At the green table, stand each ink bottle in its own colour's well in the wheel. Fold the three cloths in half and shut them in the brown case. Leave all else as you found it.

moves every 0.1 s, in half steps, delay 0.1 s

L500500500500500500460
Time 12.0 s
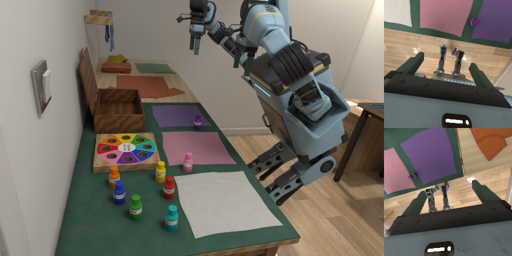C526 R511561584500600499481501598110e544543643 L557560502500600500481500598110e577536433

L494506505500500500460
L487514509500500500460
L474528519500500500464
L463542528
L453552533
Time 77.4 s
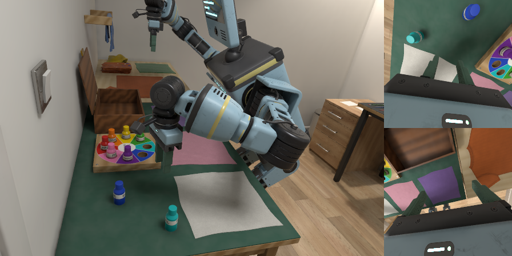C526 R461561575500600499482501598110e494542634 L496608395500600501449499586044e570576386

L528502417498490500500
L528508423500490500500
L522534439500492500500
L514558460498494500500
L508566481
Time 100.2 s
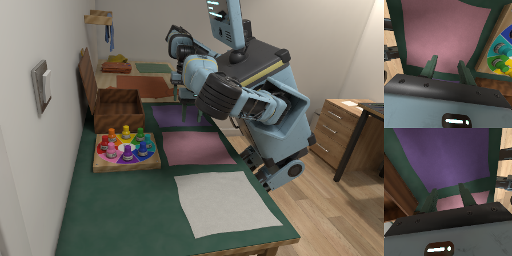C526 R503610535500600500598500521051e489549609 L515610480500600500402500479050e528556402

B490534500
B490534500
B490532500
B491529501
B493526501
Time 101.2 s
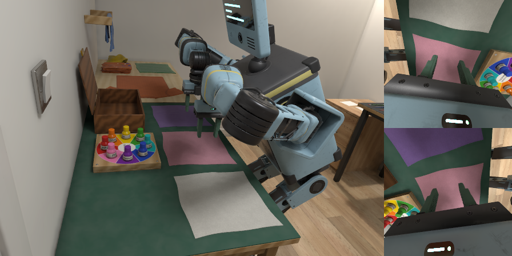C526 R516610510500600500598500521051e501549585 L528610454500600500402500479050e541556378

hold
hold
hold
hold
hold
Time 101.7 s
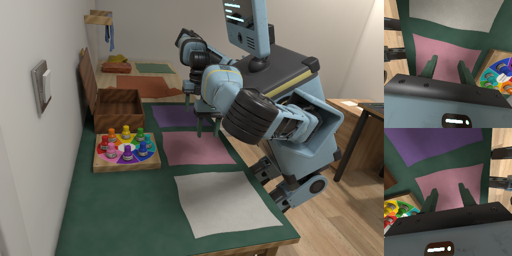C526 R516610510500600500598500521051e501549585 L528610455500600500402500479050e541556379

R500512500 L500512500
R500524500 L500526500
R500542500 L500542500
R498558500 L500556502
R500568502 L500568502
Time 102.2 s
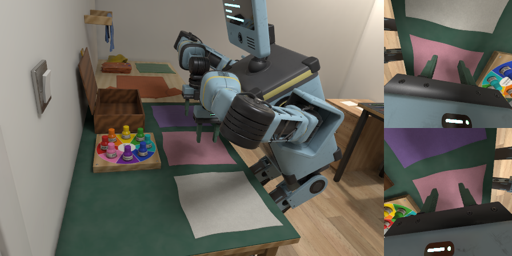C526 R516619510500600500598500521051e499554584 L528619455500600500402500479050e539561379

R500570502e487532493 L500572500e488536501
R500564500e489526493 L500564500e488528503
R500554500 L500552502
R500538502 L500538500
R500522502 L500524500
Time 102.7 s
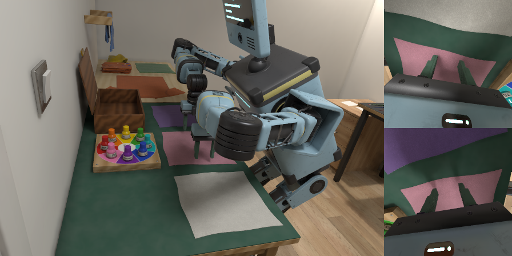C526 R516635511500600500598500521051e496562582 L527635455500600500402500479050e536569379

R500510500 L500510500
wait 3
R500500500
R500502500 L500502500
R500504500 L500506500
R500506500 L500506500
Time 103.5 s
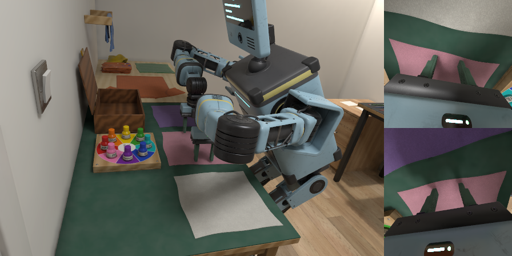C526 R516636511500600500598500521051e496563582 L527636455500600500402500479050e536570379

R500506500 L498504500
R500506500 L500504500
R500506500 L500506500
R500506500 L500506500
R500504500 L500506500
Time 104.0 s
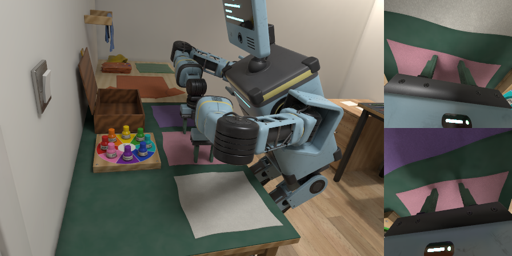C526 R516638511500600500598500521051e495564582 L527638455500600500402500479050e536571379

R500506500
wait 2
R500506500500500500497 L500504500500500498497
hold
R500504500500500500497 L500504500500500500497
hold
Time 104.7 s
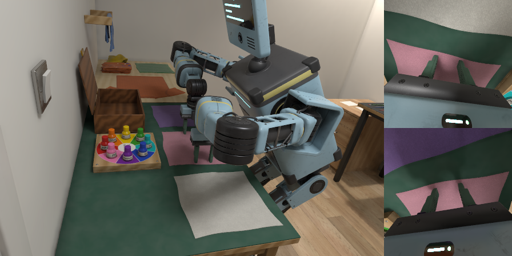C526 R516638511500600500598500521046e495564582 L527638455500600500402499479045e535571380

R498506500500500500497 L502506500502500498497
hold
R498504500500500498497 L502504500500500498497
hold
R500506500498500500497 L502506500500500498497
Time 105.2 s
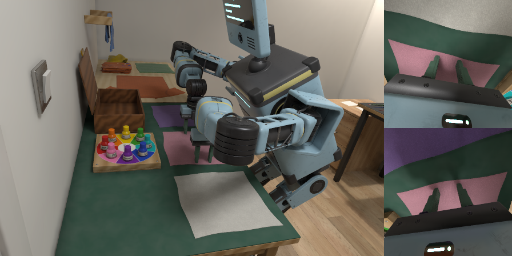C526 R515638511500600500598500521041e495564582 L527638455500600500402500479040e536571379

hold
R502504502500500500497 L502506500500500500497
hold
R500506500500500500497 L502504500500500498497
hold
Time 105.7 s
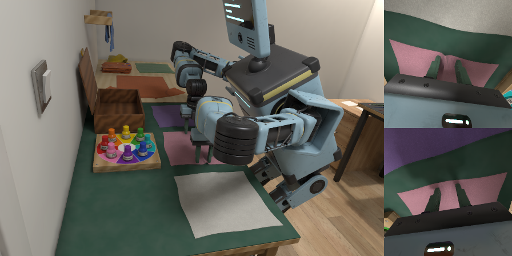C526 R516638511500600500598500521034e495564582 L527638455499600500402499479034e535571380

R500504500500500500497 L500506500500500498497
hold
R498506500500500500497 L502506500502500500497
hold
R498504500500500500497 L502504500500500498497
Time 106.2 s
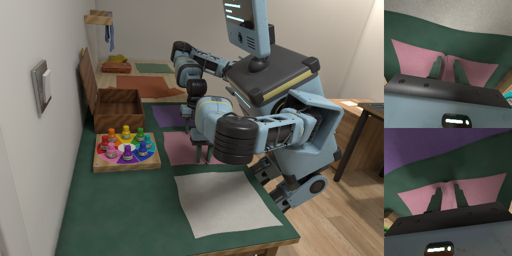C526 R516638511500600500598500521030e495564582 L527638455499600500402499479029e536571379

hold
R500506500500500500497 L500506500500500498497
hold
R500504500500500500497 L502506500500500500497
hold
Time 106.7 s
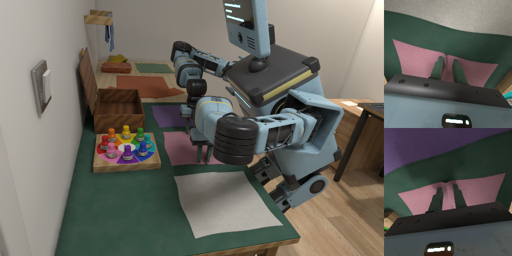C526 R516638511500600500598500521023e495564582 L527638455500600500402500479022e535571379

R498506500500500500497 L502504500500500498497
hold
R500506500500500498497 L500506498500500498497
R500504500
R500504500500500500497 L502506500500500500497
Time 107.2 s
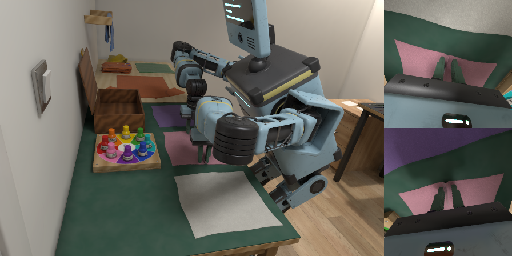C526 R516638511500600500598500521019e495564582 L527638455500600500402500479017e535571380

R500506500
R500506502500500500497 L502506500502500498497
hold
R500504500500500500497 L500504498500500498497
hold
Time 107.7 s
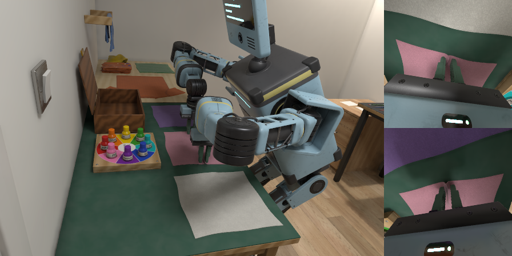C526 R516638511500600500598500521012e495564582 L527638455500600500402500479011e536572379

R500506500500500500497 L500506500500500500497
hold
R500506502500500498497
hold
R498504500
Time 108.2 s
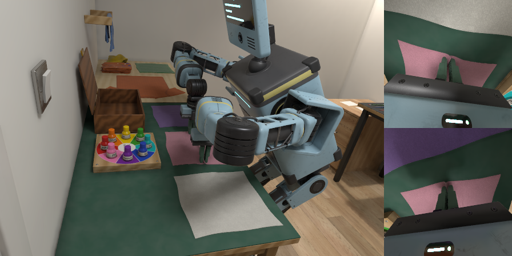C526 R516638511500600500598500521003e495565582 L528638455500600500402500479007e536572379

R498506500
hold
L498504498
hold
L498506498
R498504500
hold
R498506500
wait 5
L498504498
R498504500
L498506498500500500497
hold
hold
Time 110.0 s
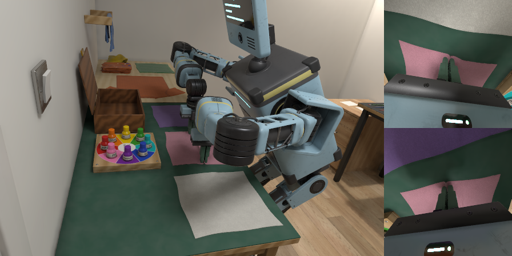C526 R516638511500600500598500521003e495565582 L528638455500600500402500479003e536572379

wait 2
R498498500500500500497 L498498498498500500497
R498490500 L498490498
R500476502 L498478500
R500464502500500500504 L500466500500500500504
R500458500 L500458500
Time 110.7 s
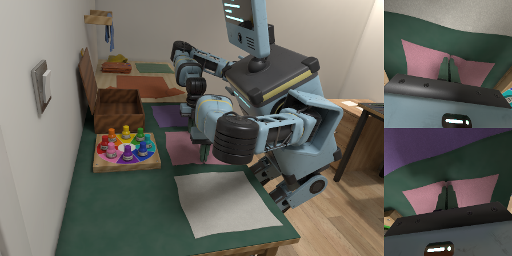C526 R515634511500600500598500521003e496562583 L527634455500600500402500479002e536569379

R500458500 L500456500
R500456500 L498456498
R500456500e510470503 L498456500
R500456500 L500456500
R498456500 L500456500
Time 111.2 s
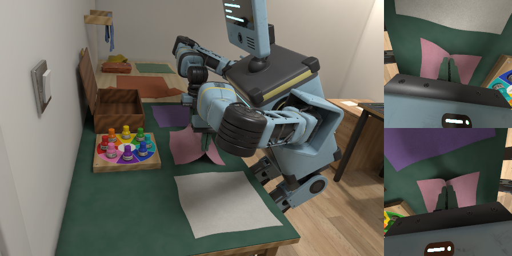C526 R516622511500600500598500521003e499555585 L527622455500600500402500479003e538563379

R498456500 L498456500e508472501
R500456500500500502500 L498456500e508470503
R500456500 L500456500e508476501
R500454500 L500456500e508476501
R500456500 L498456500
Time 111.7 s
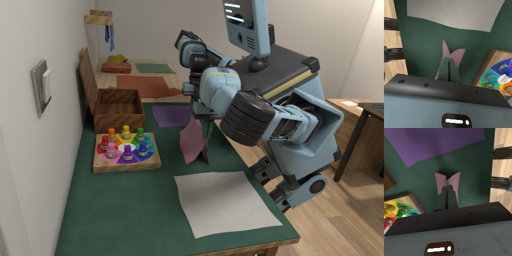C526 R515610511499600500598501521003e501549586 L527610455500600500402500479003e540555379

R498458502 L498458500
R498462500 L500464500
R500468500502500500500 L500468500
R500478500e495506494 L500478500
R500486500e492514497 L500486498
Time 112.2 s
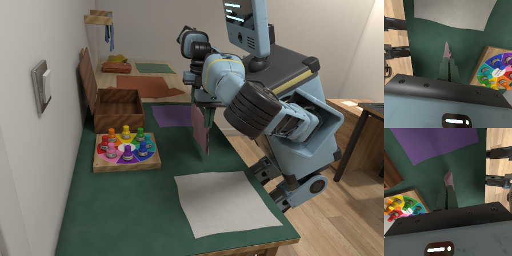C526 R516599511499600500598500521003e503547586 L527599455500600500402500479003e542551380

hold
R500498500
hold
hold
hold
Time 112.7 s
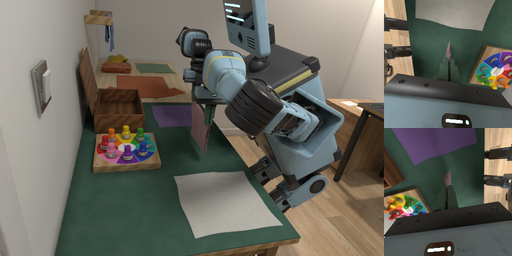C526 R515598511500600500598500521003e502547586 L527598455500600500402500479003e542551380

hold
L500500500
hold
hold
hold
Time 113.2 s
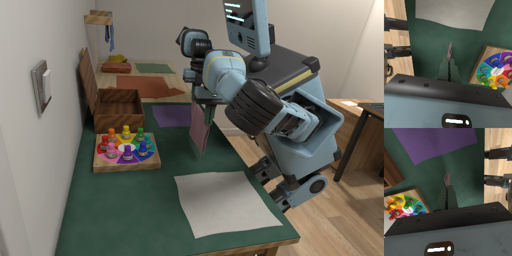C526 R515598511500600500598500521003e502547586 L527598455500600500402500479003e542551380

hold
hold
hold
hold
hold
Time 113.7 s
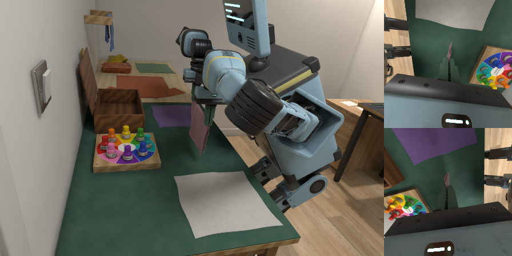C526 R515598511500600500598500521003e502547586 L527598455500600500402500479003e542551380

hold
hold
hold
hold
hold
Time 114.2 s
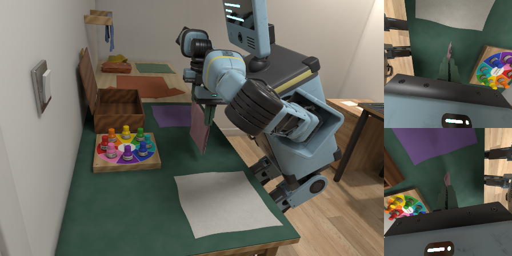C526 R515598511500600500598500521003e502547586 L527598455500600500402500479003e542551380

hold
hold
hold
hold
B500499500
B501495500
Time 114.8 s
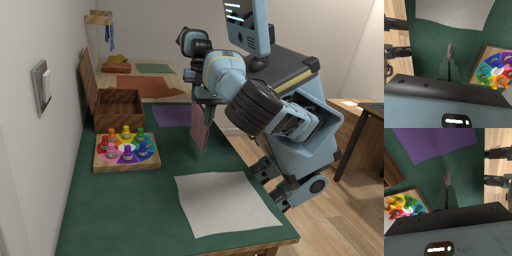C526 R515598511500600500598500521003e502547586 L527598455500600500402500479003e542551380

B501489500
B502482500
B503476500
B503472500
B503469500
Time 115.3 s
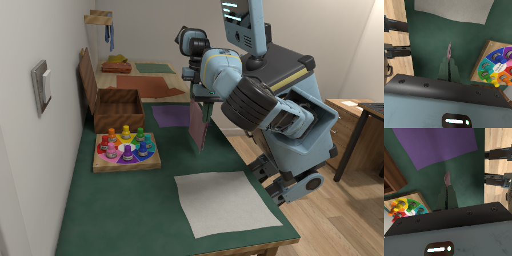C526 R513598519500600500598500521003e499547596 L524598464500600500402500479003e539551390

R500500500 B504467500
B504466500
B504467500
B503468500
B503472500
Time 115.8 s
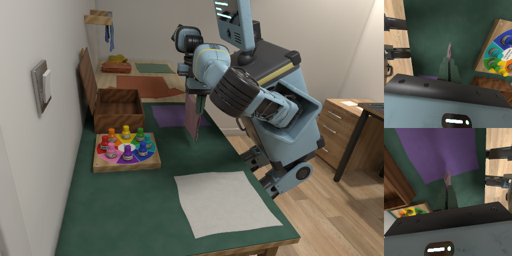C526 R507598537500600500598500521003e493547614 L519598481500600500402500479003e533551407

B503476500
L500500498 B502482500
B501488500
B501494500
hold
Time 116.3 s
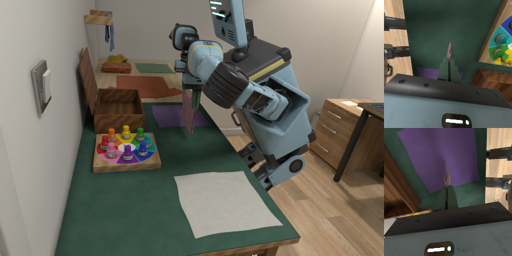C526 R504598547500600500598500521003e491547622 L516598491500600500402500479003e530551416

hold
B500499500
B500497500
B500495500
B501494500
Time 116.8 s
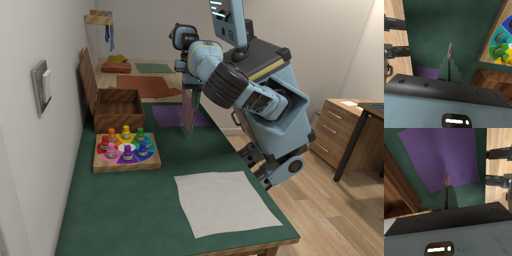C526 R504598548500600500598500521003e490547623 L516598492500600500402500479003e530551417

B501494500
B501494500
B501493500
B501492500
B500492500
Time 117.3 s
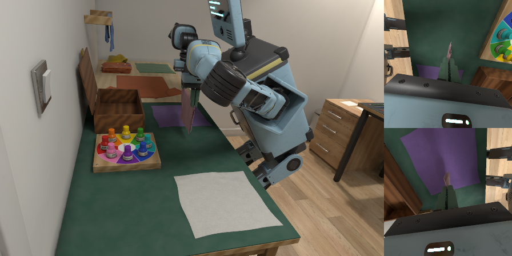C526 R503598551500600500598500521003e489547627 L514598495500600500402500479003e529551421

B501492500
B501491500
B501490500
B501490500
B501490500
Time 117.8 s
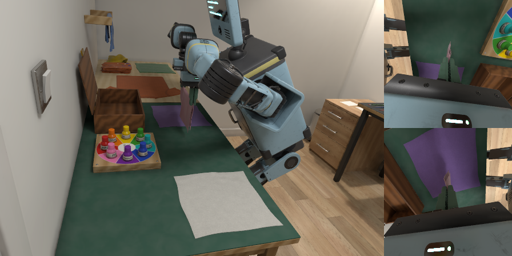C526 R501598556500600500598500521003e488547632 L513598500500600500402500479003e528551425

B501489500
B501489500
B501489500
B501490500
B502490500
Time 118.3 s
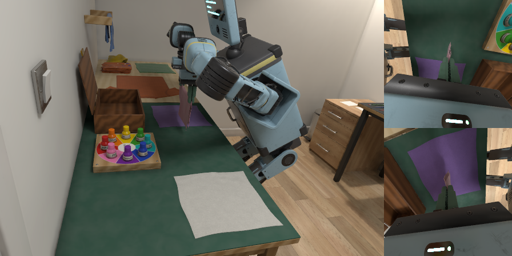C526 R500598562500600500598500521003e486547637 L511598506500600500402500479003e526551431

B502490500
B501490500
B501491500
B501491500
B501491500
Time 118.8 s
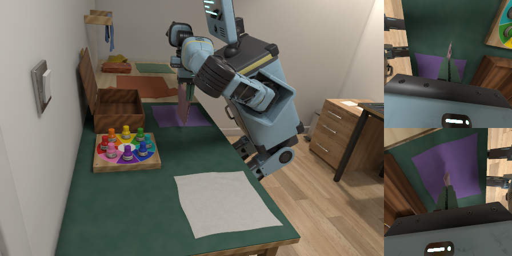C526 R498598567500600500598500521003e484547642 L510598511500600500402500479003e524551436

B501492500
B501493500
B500494500
B500494500
B501495500
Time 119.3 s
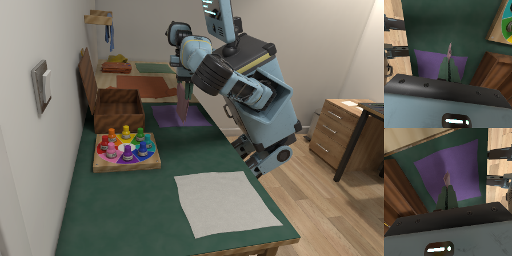C526 R497598570500600500598500521003e483547646 L508598515500600500402500479003e523551440

B501496500
B500497500
B500498500
hold
hold
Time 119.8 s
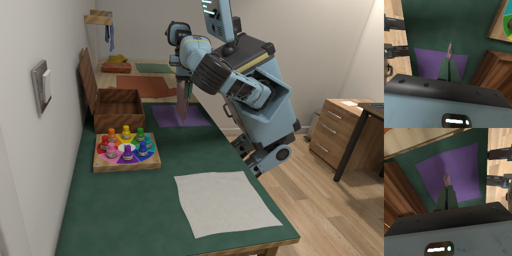C526 R496598572500600500598500521003e483547647 L508598517500600500402500479003e523551441

hold
hold
hold
hold
hold
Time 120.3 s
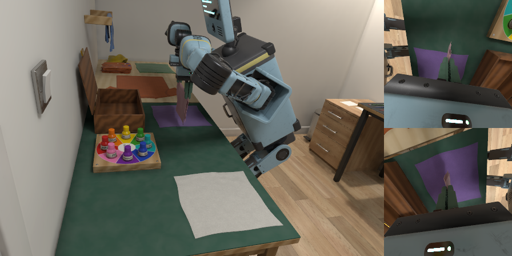C526 R496598572500600500598500521003e483547647 L508598517500600500402500479003e523551441

hold
hold
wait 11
R492496501 L492496501
R482490502 L484490502
R468484503500498500500 L472484505500498500500
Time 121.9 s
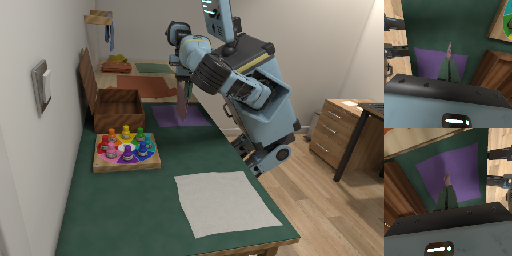C526 R495597572500600500598500521003e483548648 L507597517500600500402500479003e522550442

R456478505 L460478506
R450474505500498500500 L454474505500498500500
R446472506500498500500 L450472507500496500500
R444472504500498500500 L450472507
R444472504500496500500e502494498 L450472507500498502500
